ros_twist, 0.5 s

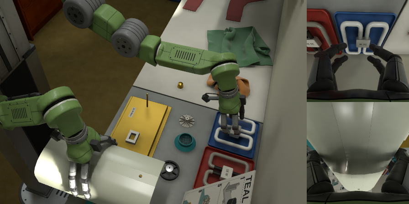R 346 -201 951, 21 0 -98, 0 100 0, 126, tips 18 -85 139, 18 84 139, -18 82 141, -18 -83 140. L 689 146 870, 34 -1 -94, 2 100 -1, 53, tips 18 35 146, 18 -34 146, -18 -34 146, -18 34 146. Base. Camera 613 -515 1704, -20 60 -77, 94 34 2

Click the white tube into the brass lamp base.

right_twist: {linear: {x: 0.000, y: 0.001, z: 0.000}, angular: {x: 0.00, y: 0.00, z: 0.00}}
right_gripper: {position: 0.126}
right_thumb: {thumb_x: 0.000, thumb_y: 0.000, thumb_z: 0.000}
right_index: {index_x: 0.000, index_y: 0.000, index_z: 0.000}
right_middle: {middle_x: 0.000, middle_y: 0.000, middle_z: 0.000}
right_ring: {ring_x: 0.000, ring_y: 0.000, ring_z: 0.000}
left_twist: {linear: {x: -0.002, y: 0.027, z: -0.010}, angular: {x: 0.00, y: 0.00, z: 0.00}}
left_gripper: {position: 0.053}
left_thumb: {thumb_x: 0.000, thumb_y: 0.000, thumb_z: 0.000}
left_index: {index_x: 0.000, index_y: 0.000, index_z: 0.000}
left_middle: {middle_x: 0.000, middle_y: 0.000, middle_z: 0.000}
left_ring: {ring_x: 0.000, ring_y: 0.000, ring_z: 0.000}
cmd_vel: {linear: {x: 0.000, y: 0.000}, angular: {z: 0.000}}
